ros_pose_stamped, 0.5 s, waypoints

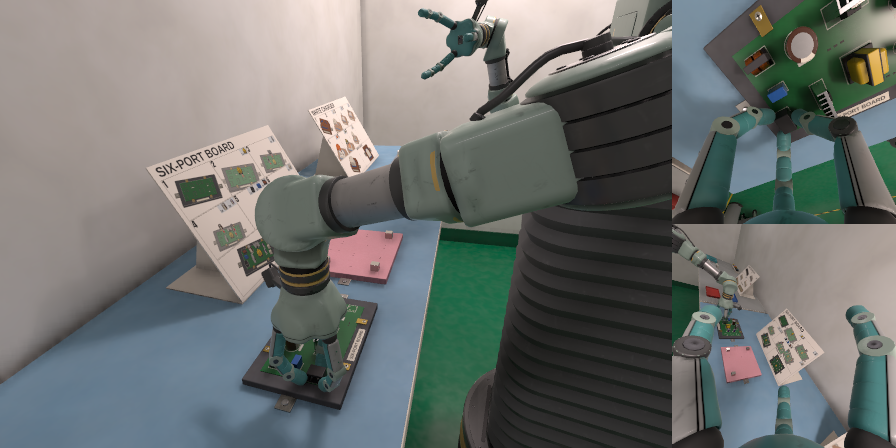R 445 -146 440, 43 90 -7, 90 -43 -6, 142, tips 0 -82 147, 71 41 147, -71 41 147. L 446 537 30, 0 0 -100, 11 -99 0, 22, tips 0 19 147, 17 -10 146, -16 -10 147. Base. Camera 242 839 420, 42 -80 -42, -90 -44 -6
right_pose: {position: {x: 0.4452, y: -0.1464, z: 0.4402}, orientation: {x: -0.631, y: -0.371, z: -0.565, w: 0.381}}
right_gripper: {position: 0.1421}
right_thumb: {thumb_x: 0.0000, thumb_y: -0.0819, thumb_z: 0.1467}
right_index: {index_x: 0.0707, index_y: 0.0408, index_z: 0.1467}
right_middle: {middle_x: -0.0707, middle_y: 0.0408, middle_z: 0.1467}
left_pose: {position: {x: 0.4458, y: 0.5370, z: 0.0298}, orientation: {x: -0.998, y: -0.055, z: -0.001, w: 0.000}}
left_gripper: {position: 0.0222}
left_thumb: {thumb_x: 0.0000, thumb_y: 0.0185, thumb_z: 0.1465}
left_index: {index_x: 0.0173, index_y: -0.0102, index_z: 0.1463}
left_middle: {middle_x: -0.0161, middle_y: -0.0096, middle_z: 0.1471}
base: {forward: 0.0000, left: 0.0000, turn_left: 0.000}

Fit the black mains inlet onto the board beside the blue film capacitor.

right_pose: {position: {x: 0.4455, y: -0.1464, z: 0.4402}, orientation: {x: -0.631, y: -0.371, z: -0.564, w: 0.381}}
right_thumb: {thumb_x: 0.0000, thumb_y: -0.0818, thumb_z: 0.1467}
left_pose: {position: {x: 0.4462, y: 0.5374, z: 0.0309}, orientation: {x: -0.998, y: -0.055, z: 0.000, w: 0.000}}
left_gripper: {position: 0.0324}
left_thumb: {thumb_x: 0.0000, thumb_y: 0.0233, thumb_z: 0.1466}
left_index: {index_x: 0.0209, index_y: -0.0115, index_z: 0.1464}
left_middle: {middle_x: -0.0209, middle_y: -0.0117, middle_z: 0.1471}
base: {forward: 0.0000, left: -0.0001, turn_left: 0.000}
